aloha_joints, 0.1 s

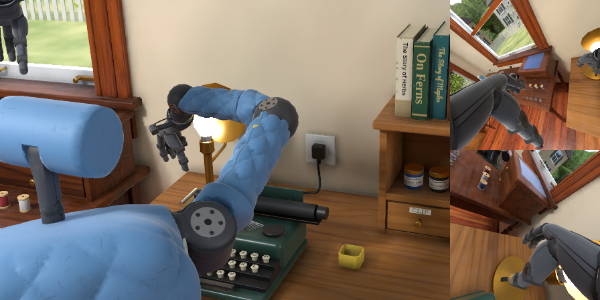R joints -42 131 56 85 89 -53 23, 696 -361 171, 3 -17 -98, 98 18 0, 71, tips 17 3 124, 28 90 125, 6 91 125, -13 40 67. L joints 161 -2 -85 48 -78 106 -128, 498 -12 534, 0 0 -100, -100 0 0, 96, tips 17 13 122, 29 -106 123, 6 -107 125, -18 -107 121. Torso joints 189. Camera -1012 70 911, 88 -29 -38, -34 -94 -6
[2.803, -0.028, -1.476, 0.834, -1.367, 1.859, -2.234, 1.00, 0.017, 0.013, 0.122, 0.029, -0.106, 0.123, 0.006, -0.107, 0.125, -0.018, -0.107, 0.121, -0.736, 2.285, 0.969, 1.480, 1.548, -0.924, 0.401, 0.74, 0.017, 0.003, 0.124, 0.028, 0.090, 0.125, 0.006, 0.091, 0.125, -0.013, 0.040, 0.067, 0.189]

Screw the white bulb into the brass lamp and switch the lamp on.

[2.802, -0.027, -1.476, 0.837, -1.368, 1.858, -2.232, 1.00, 0.017, 0.013, 0.122, 0.029, -0.106, 0.123, 0.006, -0.107, 0.125, -0.018, -0.107, 0.121, -0.661, 2.296, 1.028, 1.513, 1.580, -1.045, 0.415, 0.74, 0.017, 0.003, 0.124, 0.028, 0.090, 0.125, 0.006, 0.091, 0.125, -0.013, 0.040, 0.067, 0.189]
